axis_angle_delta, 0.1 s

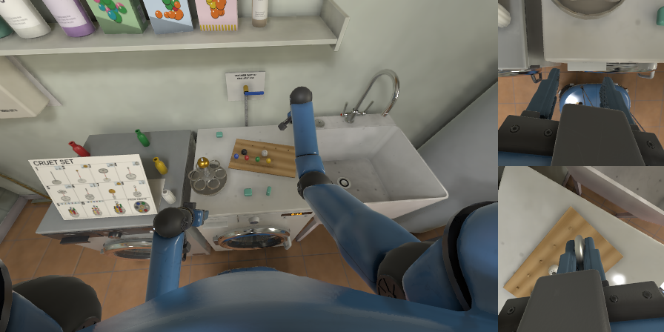R 694 -288 189, 18 -23 -96, -79 -62 0, 12. L 364 166 131, 42 -8 -90, -18 -98 0, 57. Base. Camera 102 -6 810, 56 -5 -83, -8 -100 0

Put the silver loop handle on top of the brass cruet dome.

right position: 0.0 0.0 2.2; gripper: 0.0
left position: 0.0 0.0 2.1
base: 0.0 0.0 0.0
